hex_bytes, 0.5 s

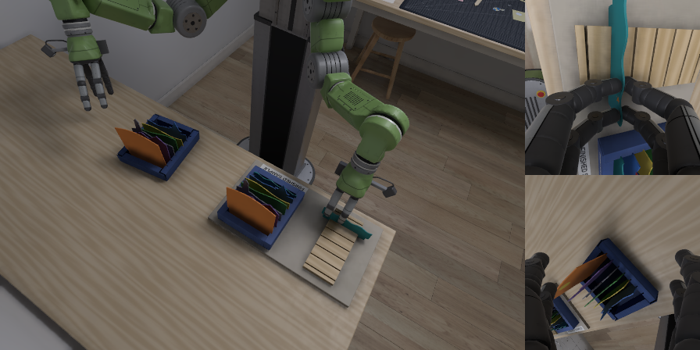R -391 595 637, 12 89 -45, -27 46 84, 126, tips 19 -74 147, 18 74 147, -18 74 147, -18 -74 147. L 233 699 375, -17 95 -27, -51 -32 -80, 0, tips 18 15 147, 18 2 141, -18 2 141, -18 16 147. Base. Camera 1574, 5 82 56, 100 -6 0

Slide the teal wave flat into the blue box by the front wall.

8008008008008008000008008008008008008008008008008008008007FC82D782800800800FF58007F27FC8008008008008008008007EF7F8800800800
